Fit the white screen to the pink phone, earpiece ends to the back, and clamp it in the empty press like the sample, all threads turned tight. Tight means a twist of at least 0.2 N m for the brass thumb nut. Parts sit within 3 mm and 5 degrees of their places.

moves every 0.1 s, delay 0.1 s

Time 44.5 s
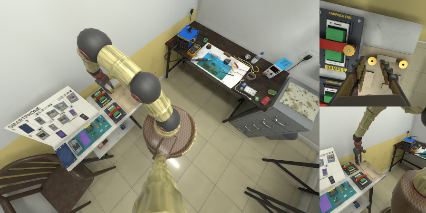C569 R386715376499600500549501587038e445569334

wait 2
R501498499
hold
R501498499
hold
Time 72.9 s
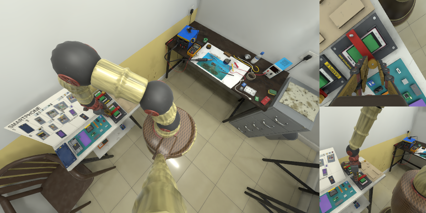C569 R393712317500600500510500401025e449555302

R500498500500504500500
R500498500500488500500
R500498500500474501500
R502499500500458501500
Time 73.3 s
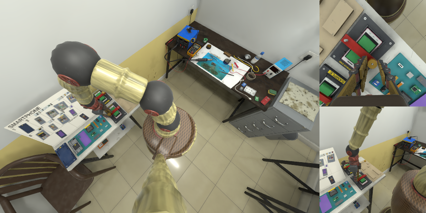C569 R392712317500600501507501400032e448556302

R503498501500447500500
R502498501500441500500
R501498501499440500500
R501499500500440500500
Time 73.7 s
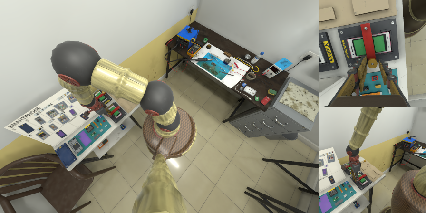C569 R392712317499600501571501429033e449555302

R501498500500440500500
R502498500500440500500
R501498501500441500500
R501499500500441500500
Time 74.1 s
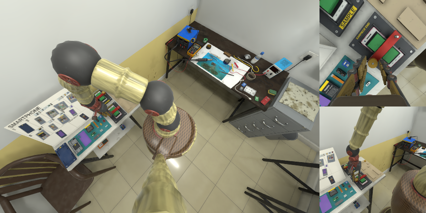C569 R393712317499600500600501510033e449555302

R501499500500440500500
R501498500500440500500
R501498501500440500500
R501498501500440500500
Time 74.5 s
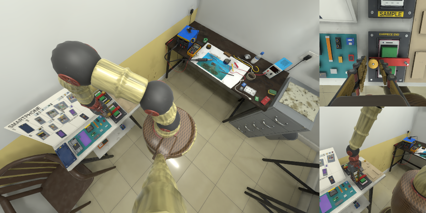C569 R393712317499600500556500583033e449555302

R502499500500440500500
R502498500500440500500
R502498500500442500484
R501498500500453500500
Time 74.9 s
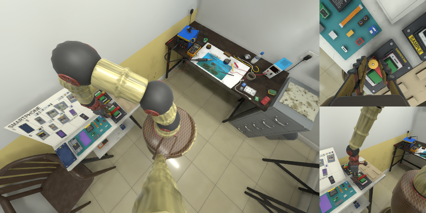C569 R393712317499600500462500592033e449555302

R501499500500466500500
R501499501500481500500
hold
R501498500
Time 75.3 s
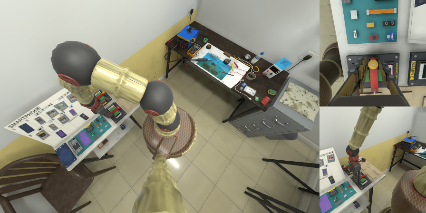C569 R393712317500600500427500569029e449555302

hold
hold
hold
R502498500500512500490
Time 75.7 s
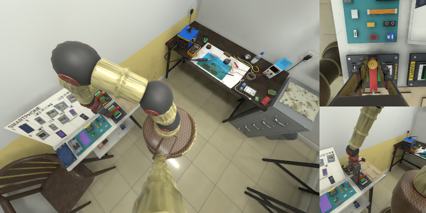C569 R392712317499600500427499568025e449555302

R502498500500525500500
R502498500500540500500
R502498499500552501500
R502498499500557501500
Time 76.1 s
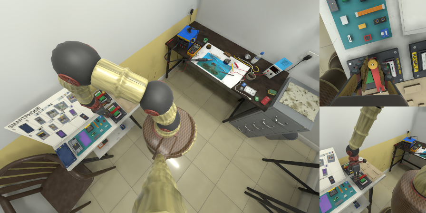C569 R393712317499600500462500592024e449555302

R502498499500558500500
R502498499500559500500
R502498499500559500500
R502498499500558500500
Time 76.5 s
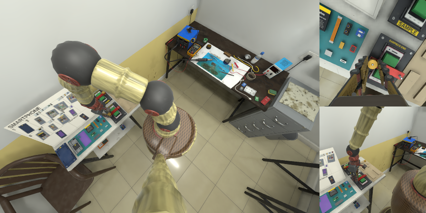C569 R393712317499600500534500594024e449555302

R502498499500558500500
R501498498500558500500
R501498498500558500500
R501498498500559500500
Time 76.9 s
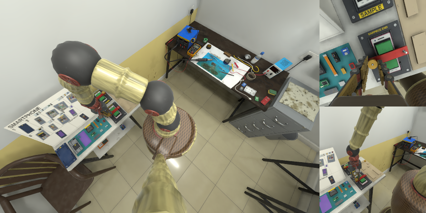C569 R393712317499600501593501537024e449555301

R501498499499559501500
R501498500499559501500
R501498501500557501500
R502498501500546500500
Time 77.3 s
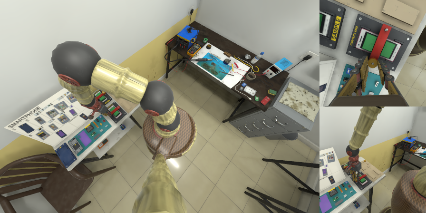C569 R393712317499600500590501456026e449555302

R501498499500531500500
R501498500500516500500
hold
R502498500
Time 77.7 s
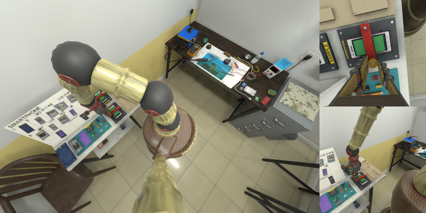C569 R393712317499600500560501420025e449555302

R502498500500502500500
hold
hold
R502498500500501500511
hold
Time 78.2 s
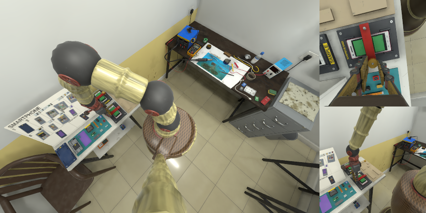C569 R393712317499600500559501419025e449555302

hold
hold
hold
hold
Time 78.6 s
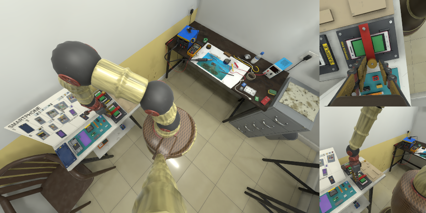C569 R393712317499600500558501419036e449555302

hold
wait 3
R502498501
hold
hold
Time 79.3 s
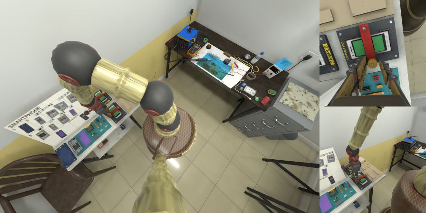C569 R393712317499600500558501419036e449555302

hold
R501485503500497500503
R502474508500492500503
R504477526500481501503
R507490544499470500503
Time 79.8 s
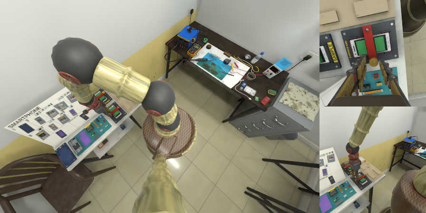C569 R393707319499600501563501422036e452552302

R506497555499461500503
R505499557500455500500
R506499556501452500500
R507499554501449501500
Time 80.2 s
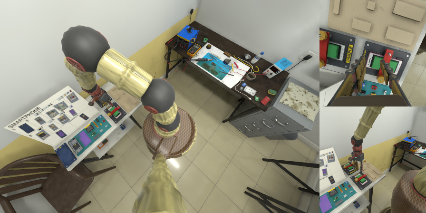C569 R395705342499600499596501473039e454554315

R508498554501448501500
R508498555501448500500
R506498555501448500500
R506499555501449500500
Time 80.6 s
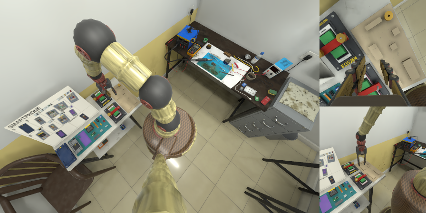C569 R397705362499600499592502538039e455556324

R506499555501452501500
R506500554502456501500
R506511544502462500500
R505520533502469500500
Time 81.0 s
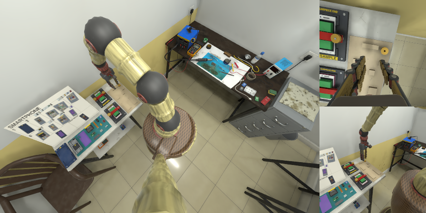C569 R400705386499600499546502589039e456562336

R503524517501481500500
R500519504501492500500
R500510498
hold
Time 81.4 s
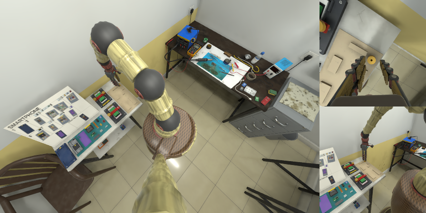C569 R401715394500600499517501599039e453570343

R501498498
hold
hold
hold
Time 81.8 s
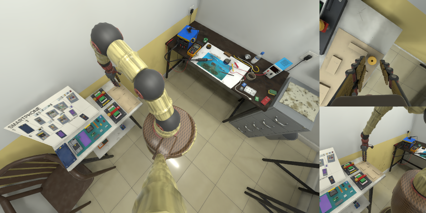C569 R401715395499600500517500599039e453570343

hold
hold
R500498498
hold
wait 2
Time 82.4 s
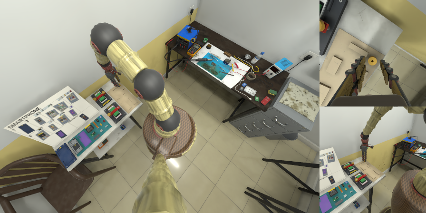C569 R401715394499600500517500599039e453570343

R500504499500499500500
R500510499
R500511498
R500507499
R500502499
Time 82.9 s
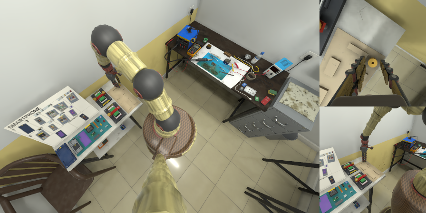C569 R400719394500600500516500599039e452573344

hold
R501498499
R501499499500500501483
hold
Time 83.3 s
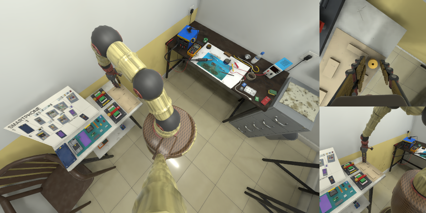C569 R400720394499600500516500599039e452573344

hold
hold
hold
hold
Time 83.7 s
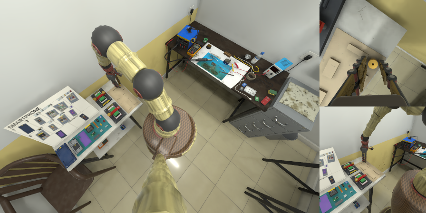C569 R400720394499600500516500599030e452573344

R501498499500500500494
hold
hold
hold
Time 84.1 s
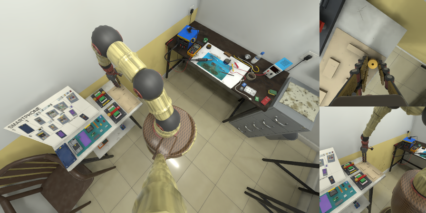C569 R400720394499600500516500599025e452573344

R501483497500495500500
R501468493500487500500
R503460480501470500500
R506465465500455500500
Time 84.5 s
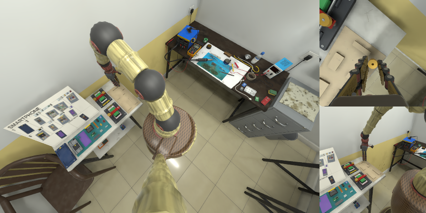C569 R401712392498600500502500600025e454569341

R506477457500448500500
R506490455499446500500
R506498455499445500500
R506498457500445500500
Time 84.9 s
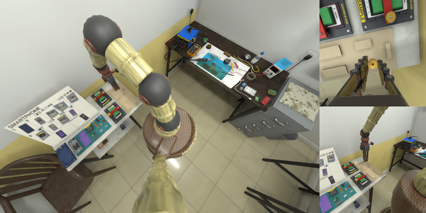C569 R403704375499600500432499574025e458558331

R507498458500445500500
R507498457499445500500
R507498456499445500500
R507499455500446500500
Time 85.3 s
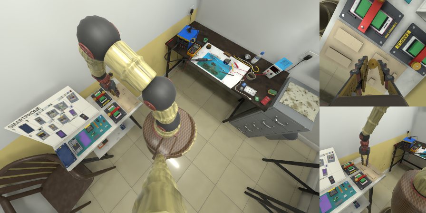C569 R405704357499600500400499501025e459553321

R507499453500448500500
R508501453499453500500
R506504464499466500500
R504505477499480500500
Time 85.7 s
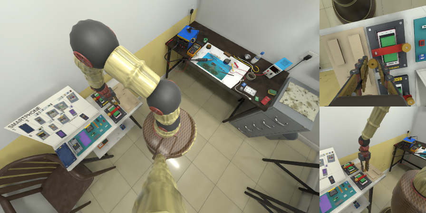C569 R408705337500600501424500435025e461550312

R503504490499491500500
hold
hold
hold
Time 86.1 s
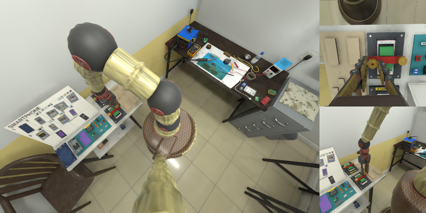C569 R408707333500600500433500426025e460550309

R501498500
hold
hold
hold
hold
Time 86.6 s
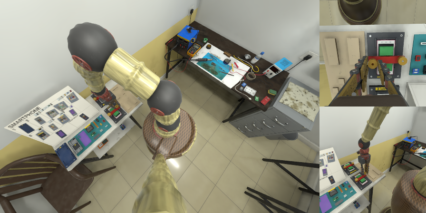C569 R408707333500600500433500426025e460550309

R502499502
hold
hold
hold
R501501500
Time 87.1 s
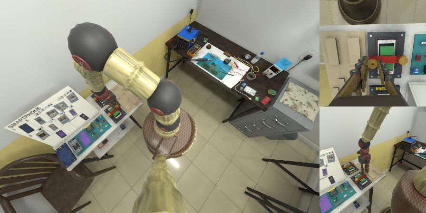C569 R408707334500600500432500426025e460550309

R501504500
R501506501
R501505501
R502505501
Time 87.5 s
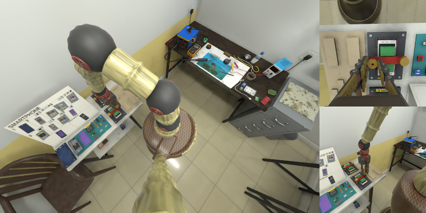C569 R408709334500600500432500426025e459551310

R502504500
R501502500
hold
hold
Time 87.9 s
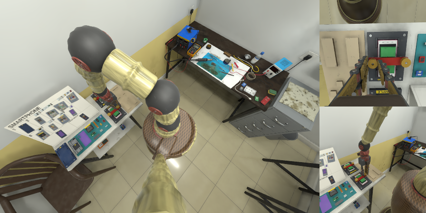C569 R408711334500600500432500426025e458552311

R501500501500512500500
R501500501500527500500
R501499500500542500500
R501499500500553500500
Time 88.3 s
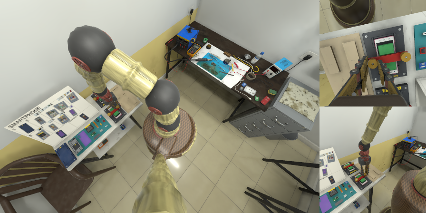C569 R408711334499600500416499446025e457552311

R501499500500559500500
R501499500500561500500
R501499500500561500500
R501499500500560500500
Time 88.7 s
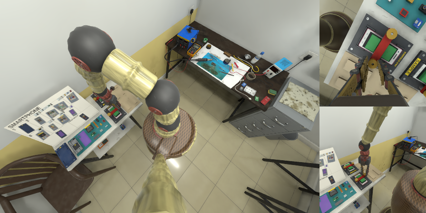C569 R408711334499600500408499539025e458552311

R501499500500560500500
R501499500500560500500
R502499500500560500500
R502499500500560500500
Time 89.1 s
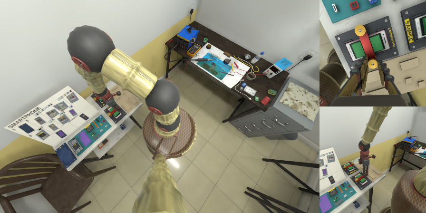C569 R408711334499600500461499592025e458552310

R502499500500560500500
R502499500500560500500
R502499500500561500500
R502499500500561500500
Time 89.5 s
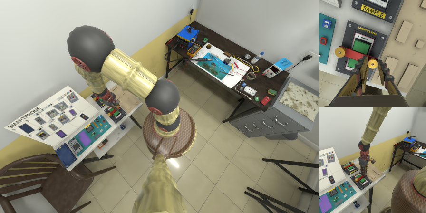C569 R408711334499600500556500583025e458552310

R502499500500560500500
R501499500500560500500
R501499499500560500500
R501499499500560500500
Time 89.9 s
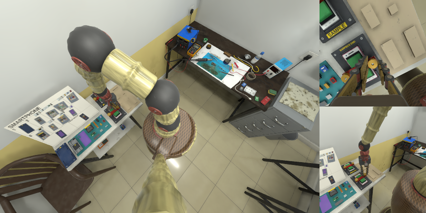C569 R408711334499600500598501520025e458552310

R501499499500560500500
R501499499500560500500
R501499500500560500500
R501499500500560500500
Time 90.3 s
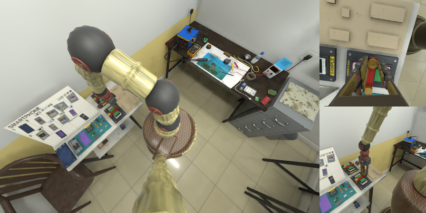C569 R408711334500600500578501437025e457552310

R501499500500561500500
R501499500500559500500
R501499500500548500500
R501499500500534500510
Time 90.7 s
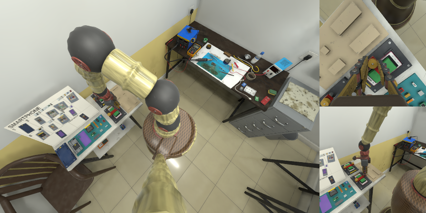C569 R408711334500600500496500400025e457552311

R501499500500518500508
R501499500500504500500
R501499500500488500500
R501499500500474500500
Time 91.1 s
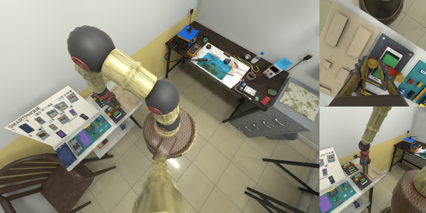C569 R408711334500600500483500401026e457552311

R501499500500459501500
R501499500500447501500
R501498501500441500500
R501498501500439500500
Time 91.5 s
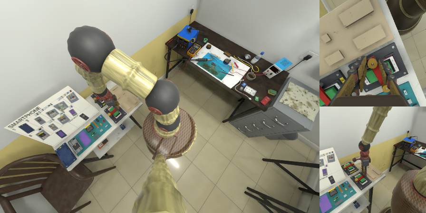C569 R408711334499600500555501417033e457552310

R501499500500440500500
R502499500500440500500
R502498500500440500500
R501498501500440500500
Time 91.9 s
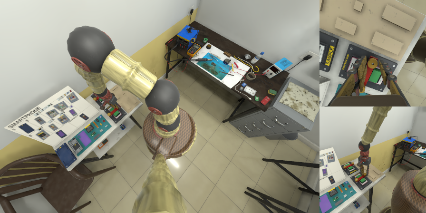C569 R408711334499600501598501480033e457552310

R501499501500440500500
R501499500500440500500
R501499500500440500500
R501498500500440500500
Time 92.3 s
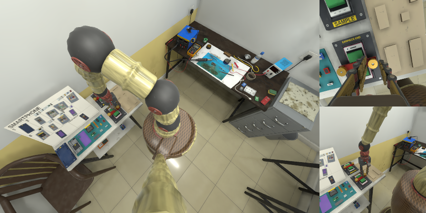C569 R408712334499600501571500571033e457552310

R502498501500440500500
R502498501500440500500
R501499500500439500500
R501499500500439500500
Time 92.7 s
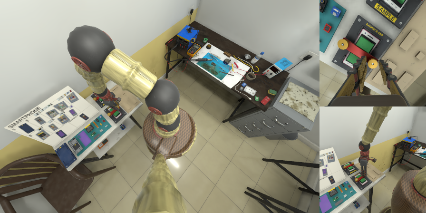C569 R408711334499600500490499599033e457552311

R501499500500440500500
R501498500500440500500
R501498500500440500500
R501498501500440500500
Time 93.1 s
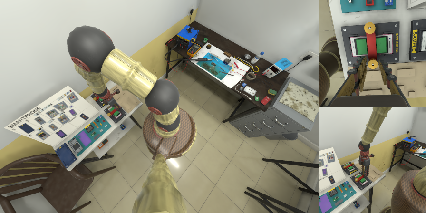C569 R408711333499600500423499564033e457552311

R501499501500440500500
R502499500500440500500
R502499500500440500500
R501498500500442500488
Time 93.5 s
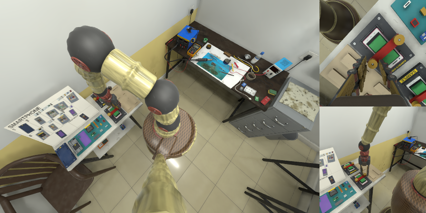C569 R408712334500600500402500481033e457553311

R501498500500452500500
R501498500499465500500
R502499500499481500500
hold
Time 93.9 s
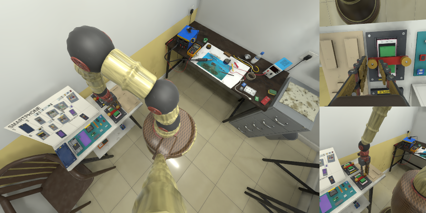C569 R408711334500600500432500427028e457552311

R501499500
hold
R501499500500500501494
hold
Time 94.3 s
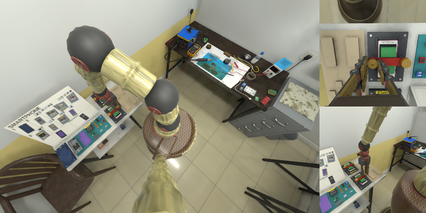C569 R408711334500600500433500425025e457553311

hold
R501499500500513500500
R501499500500527500500
R501499500500542500500
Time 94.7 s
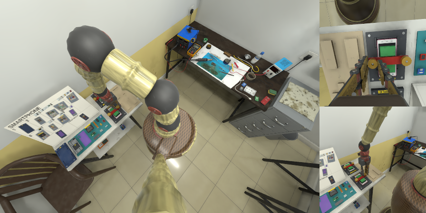C569 R408711334499600500425500434025e457552311

R501499500500553500500
R501499500500559500500
R501499500500560500500
R501499500500560500500
